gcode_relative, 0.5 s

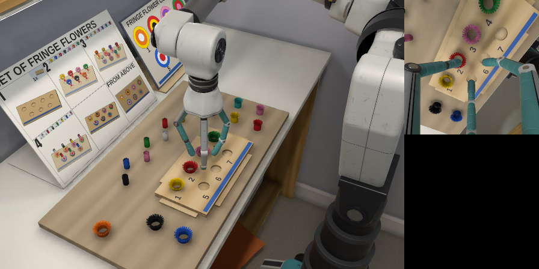R 357 79 85, 0 -1 -100, -100 -4 0, 45, tips 0 -29 199, 25 15 200, -25 14 200. Base. Camera 9 676 756, 38 -65 -66, -86 -51 0

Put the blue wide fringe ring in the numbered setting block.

G91 G1 X-33.9 Y104.1 Z-8.2 A0.0 B0.0 C0.0 S44.6
